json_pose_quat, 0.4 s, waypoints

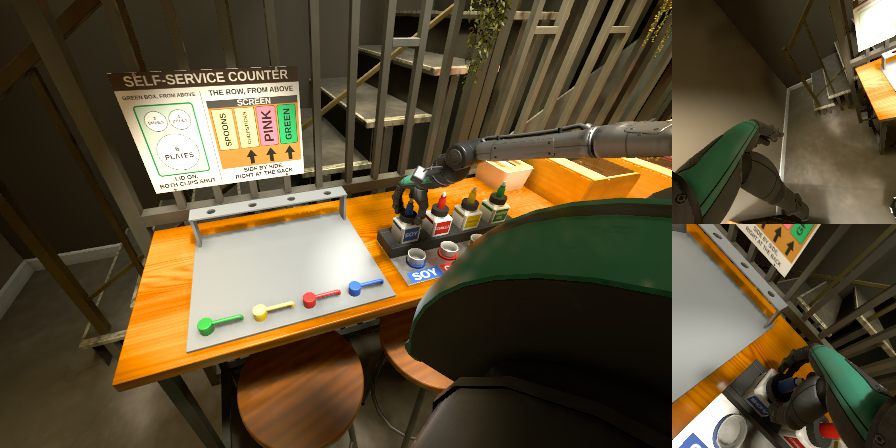R 363 -621 111, -1 -1 -100, 97 -24 -1, 47, tips 15 16 124, 24 77 125, 6 78 125, -10 41 65, -22 40 58. L 326 376 537, 0 0 -100, -100 0 0, 96, tips 15 12 123, 21 -106 124, 4 -106 125, -13 -107 122, -28 -104 102. Base. Head -45 36. Camera 68 -62 523, 57 -57 -59, -71 -71 1
{"right": {"position": [0.363, -0.621, 0.111], "rotation": [0.002, 0.786, 0.618, -0.008], "gripper": 0.047, "thumb": [0.015, 0.016, 0.124], "index": [0.024, 0.077, 0.125], "middle": [0.006, 0.078, 0.125], "ring": [-0.010, 0.041, 0.065], "little": [-0.022, 0.040, 0.058]}, "left": {"position": [0.326, 0.376, 0.537], "rotation": [0.001, 0.707, -0.708, -0.001], "gripper": 0.096, "thumb": [0.015, 0.012, 0.123], "index": [0.021, -0.106, 0.124], "middle": [0.004, -0.106, 0.125], "ring": [-0.013, -0.107, 0.122], "little": [-0.028, -0.104, 0.102]}, "base": [0.000, 0.000, 0.000], "head": [-0.785, 0.627]}

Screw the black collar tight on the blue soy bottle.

{"right": {"rotation": [-0.001, 0.565, 0.825, -0.003], "gripper": 0.043, "thumb": [0.015, 0.019, 0.124], "index": [0.023, 0.074, 0.125], "middle": [0.006, 0.075, 0.125], "ring": [-0.010, 0.040, 0.066], "little": [-0.021, 0.039, 0.059]}, "left": {"position": [0.325, 0.375, 0.537]}}
